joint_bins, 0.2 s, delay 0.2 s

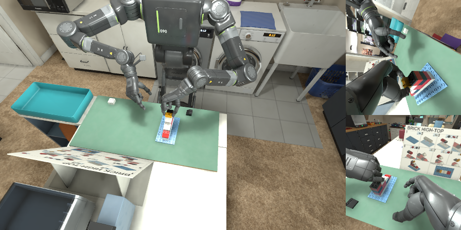R joints 77 51 -95 129 35 -55 109, 406 -66 127, 0 53 -85, 100 -6 -4, 55, tips 15 -1 124, 15 94 125, 6 44 74, -10 40 66, -21 39 60. L joints 43 34 -47 113 58 -66 -45, 461 57 117, 50 -3 -86, 3 100 -1, 15, tips 15 -27 124, 15 -68 125, 6 -45 63, -10 -43 56, -22 -42 51. Torso joints 381. Base. Camera 930 170 781, -57 -11 -81, -18 98 -1

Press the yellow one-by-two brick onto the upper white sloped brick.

128 128 128 128 128 128 128 145 128 128 128 128 128 128 128 128 128 128 128 128 128 128 128 128 128 128 127 129 128 127 1 128 128 128 128 128 128 128 128 128 128 128 128 128 128 128 128 128 128 128
